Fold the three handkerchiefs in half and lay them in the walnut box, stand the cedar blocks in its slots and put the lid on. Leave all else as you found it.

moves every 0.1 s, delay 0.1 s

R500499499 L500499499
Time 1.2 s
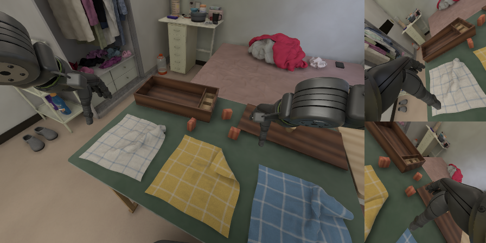C546 R554584323500600500509500600081t513490603i518589604m503590605r489590602l476588586e618530262 L446563324500600500491500400081t513510603i518411604m503410605r489410602l476412586e378527262

hold
Li501500500r500509501l500502501
Lm501500500r500536496l502520506
Li502500500m502500500r502553473l505545497
R500500499 Lr502543457l506551473
Lr502519462l503531461
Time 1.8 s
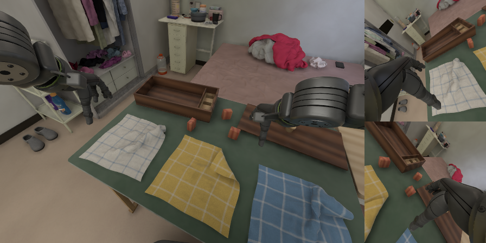C546 R554584323500600500509500600081t513490603i518589604m503590605r489590602l476588586e618530262 L446563324500600500491500400081t513510603i519411604m505410605r490458587l479447589e378527262

Lr501503481l502510471
Ll500500487
Lr500500496l501500495
hold
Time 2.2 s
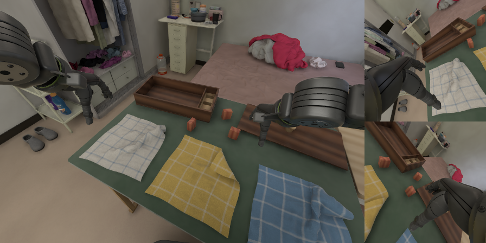C546 R554584323500600500509500600081t513490603i518589604m503590605r489590602l476588586e618530262 L446563324500600500491500400081t513511603i520411604m505410605r492467558l482468552e378527262

Ri501500500r500491501l500498501 Lr500500498
Rm501500500r500464495l502480506
Ri502500500m502500500r502447473l505455497
Rr502458456l506449473
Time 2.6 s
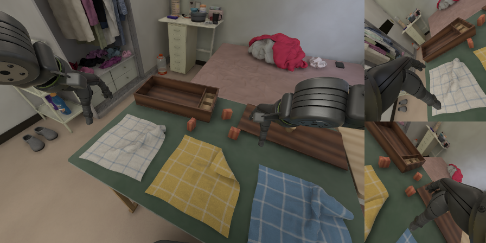C546 R554584323500600500509500600081t513490603i519589604m504590605r489564601l478575591e618530262 L446563324500600500491500400081t513511603i520411604m505410605r492467556l482467550e378527262

Rr502481463l503469461
Rl502490471
Rr500500496l500500487
Ri500499500r500500496l501500495 Li500501500
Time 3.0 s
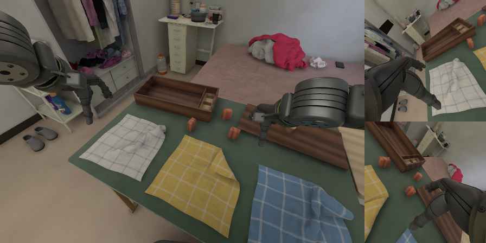C546 R554584323500600500509500600081t513489603i520589604m505590605r491533559l482532554e618530262 L446563324500600500491500400081t513511603i520411604m505410605r492467556l482467550e378527262

R502500501t500506501i500491501m500494500 L504502498t500494501i500509501m500506500
R504502505t500511501i500486501m500488500 L510504498t500489501i500514501m500512500e504497509
R508505510t500512501i500486500m500488500 L524510497t500489501i500514501m500512500e511489518
R512508516t500512500i500488500m500488500 L539516495t500488500i500512500m500512500e521477527
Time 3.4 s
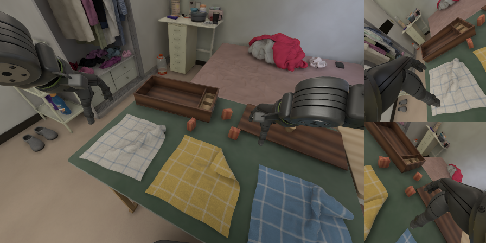C546 R555584324500600500510500600069t513498604i520577605m505581605r491533556l482533550e618531262 L448563324500600500491500400069t513503604i520423605m505419605r492467556l482467550e380526264

R517511523t500512500i500488500m500488500 L553522494t500488500i500504500m500512500e534465536
R521513528t500513500i500488500m500488500 L563527492t500495500i500503500m500505500e548458544
R524515533501501500500t500512500i500488500m500488500 L569529492t500495500i500503500m500505500e560458550
R526517537t500511500i500488500m500488500 L572531491t500495500m500502500e570463553
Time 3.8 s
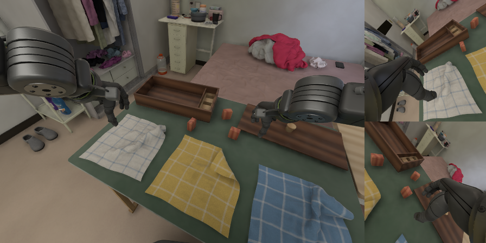C546 R559587331500600499509501600039t513512605i520562605m505566605r491533556l482533550e618533263 L463570322499600500491500400049t513492605i520430606m505430605r492467556l482467550e392514276

R527518538t500510500i500495500m500488500 L573531490500501499500t501483498i500508499m500508498r500500498l500500498e577471553
R527518537t500510500i500495500m500495500 L574532490t500499500i500501500m500501500r500499500l500499500e584477549
R524516534t500504500m500495500 L574532490l500500501e589483543
R521514530t500504500 L574532490i500497500r500500501l500500501e591492538
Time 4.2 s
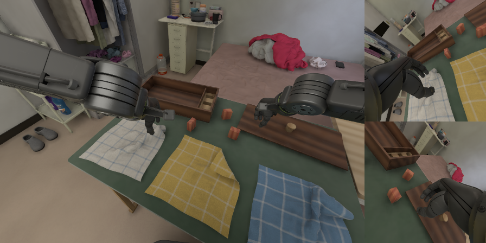C546 R567593342500600499510501599017t513524605i520553606m505555606r491533556l482533550e617535266 L485579320499600500491500400036t513483604i520435605m505435605r492466555l482467550e416505291

R517511525t500503499i500497499m500496499 L574531490e589502533
R513508519t501510497i499495498m500494498r500500498l500500498 L573531491e587511528
R509505512t500501500i500501500m500499500r500501500l500501500 L571530491e582516522
Ri500502501m500502501 L567529492e575520516
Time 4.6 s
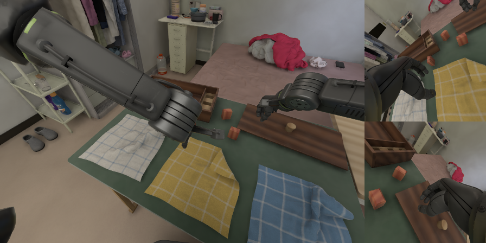C546 R573597350500600500510500599006t513531603i519549604m505549604r492533555l482533549e616537268 L507589317499600500490500400043t513488605i520433605m505433605r492466556l482467550e443506300

Rm500503501r500500501l500500501 L556524492e562520510
R499499500 L543518494501501499500e546517506
L527511496e529511503
hold
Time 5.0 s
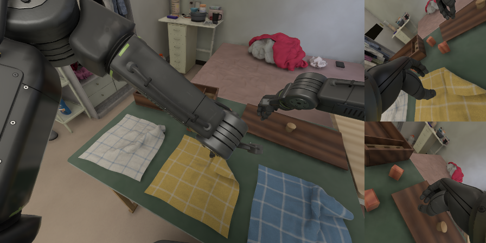C546 R573597351500600500510500599011t513528604i520552606m505552605r492534556l482533550e615537268 L524596315499600500490500401043t513488605i520433605m505433605r492466556l482467550e459511303

hold
hold
L500500499
hold
hold
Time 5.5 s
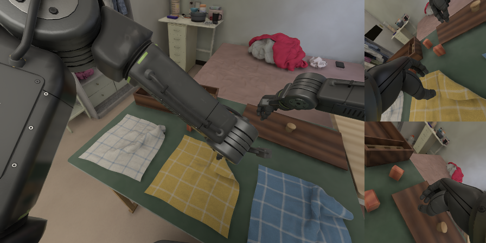C546 R573597351500600500510500599012t513528605i520552606m505552605r492534556l482533550e616537268 L526598315500600500489500401043t513488605i520433605m505433605r492466556l482467550e461512303

hold
hold
R498498499 L498499499
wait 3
L499499499
B496500495
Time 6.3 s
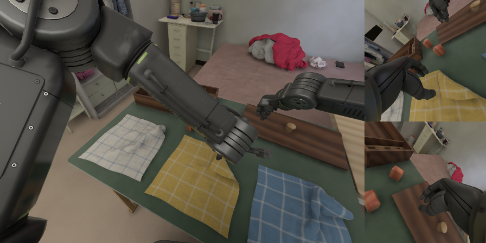C546 R573597351500600500510500599012t513528605i520552606m505552605r492534556l482533550e616537268 L526598315500600500489500401043t513488605i520433605m505433605r492466556l482467550e461512303

B487499482
B474498464
B462498448
B454498437
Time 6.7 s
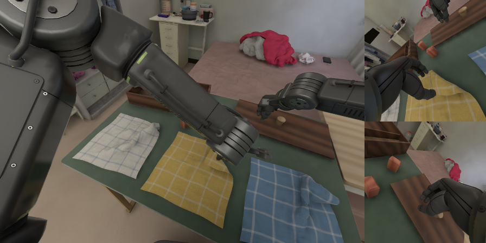C546 R573597350500600500510500599012t513528605i520552606m505552605r492534556l482533550e616537266 L526598314500600500489500401043t513488605i520433605m505433605r492466556l482467550e461511301

B449498431
B449498430
B453499436
B462499447
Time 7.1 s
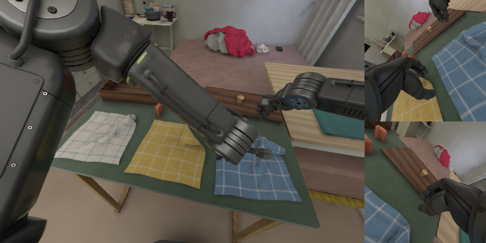C546 R573597351500600500510500599012t513528605i520552606m505552605r492534556l482533550e615537269 L526597315500600501489500401043t513488605i520433605m505433605r492466556l482467550e460512303

R498500501 B473499462
B486499480
hold
hold
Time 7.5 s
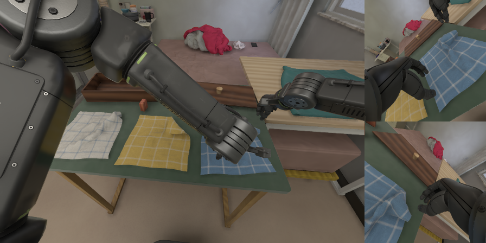C546 R573597352500600500510500599012t513528605i520552606m505552605r492534556l482533550e615537270 L526597316500600501489500401043t513488605i520433605m505433605r492466556l482467550e461512304

hold
hold
hold
hold
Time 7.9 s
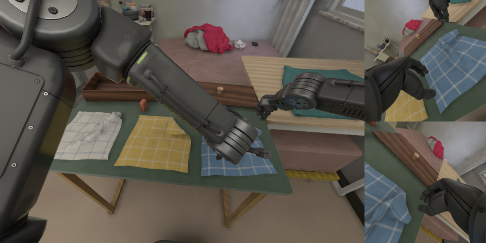C546 R573597351500600500510500599012t513528605i520552606m505552605r492534556l482533550e616537268 L526597315500600500489500401043t513488605i520433605m505433605r492466556l482467550e461512303

hold
R495503498 L499503500
R491508496 L499508500e499512508
R483518492 L499518500e500523514
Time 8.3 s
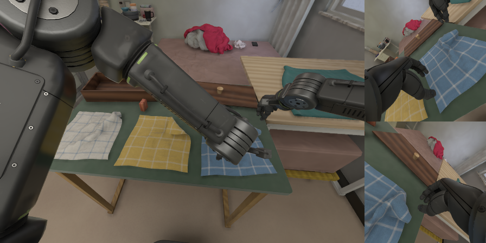C546 R572598351500600500510500599012t513528605i520552606m505552605r492534556l482533550e615537269 L526598315500600500489500401043t513488605i520433605m505433605r492466556l482467550e461513303

R478528490 L499528501e502531517
R479538490 L499537502e502541520
R485543493 L499542501e501548521
R492539495 L499539500e501545518
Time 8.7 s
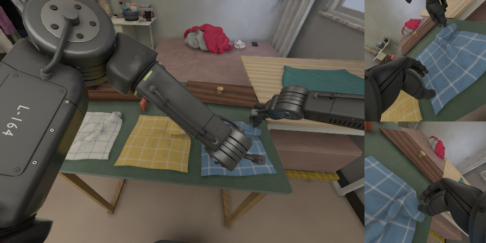C546 R567608348500600500510500599012t513528605i520552606m505552605r492534556l482533550e614540272 L526608316500600500489500401043t513488605i520433605m505433605r492466556l482467550e462523309

R496532497 L499532499e500539514
R498524498 L499524499e500529509
R499518499 L499518498e500520506
R500511499 L499511499
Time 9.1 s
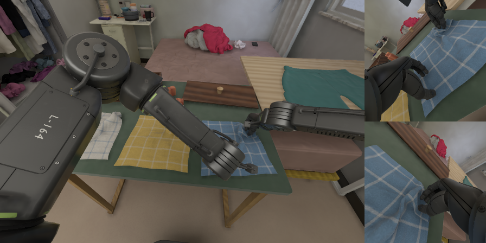C546 R566617348500600500510500599011t513528605i520551605m505552605r492534556l482533550e613544274 L526617316500600500489500401043t513488605i520433605m505433605r492466556l482467550e462534312

hold
R500505499
Rt500499500
hold
Rt500499500i501500500
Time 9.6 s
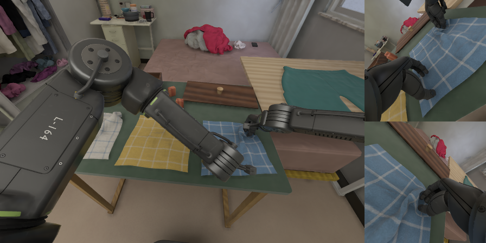C546 R566617349500600501510499599011t513527604i520551605m505551605r492534556l482533550e613545275 L526618316500600500489500401043t513488604i520433605m505433605r492466556l482467550e462535313

R500505500
R502503503
R505502507 L499502500
R511502515i500501500
R516502521i500502500
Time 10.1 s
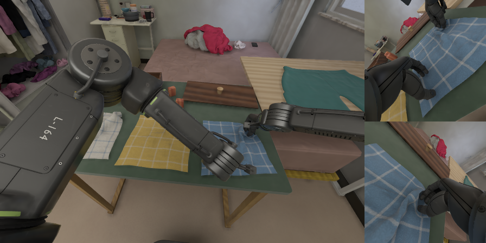C546 R567617350500600500510500599013t514525605i520550605m505550605r492534556l482533550e613545276 L526617316500600500489500401043t513488604i520433605m505433605r492466556l482467550e462535313

R517502523t498502500
R515502520i500502501m501502501
R510502513t498504500i500502501m501503501
R506502507t498505499
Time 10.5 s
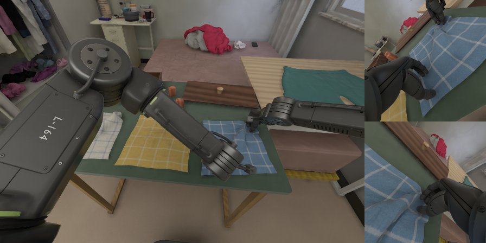C546 R572617356500600500510500599014t513524605i520551605m506551605r492534556l482533550e612545277 L526617316500600500489500401043t513489604i520433605m505433605r492466556l482467550e462535313

Rt498505499i500503501 Lm500500501
Rt498505499m500502501
Lt499500500
Rt499504499m499502501
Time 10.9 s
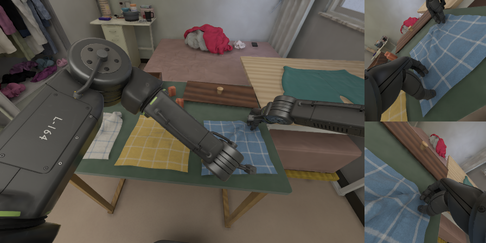C546 R572617357500600500510500599011t512527605i520550605m506552605r492534556l482533550e612545277 L526617316500600501489501401043t513489604i520433605m505433605r492466556l482467550e462535313

Ri500504501
R501501500m499501501 L500501499
R501497500 L500497499
R501490500m500501501 L499490499
R501477500i501504501e501488497 L499476499m500499500e498474492
R500462499t501499500m500499499e501481494 L499460499e499453484
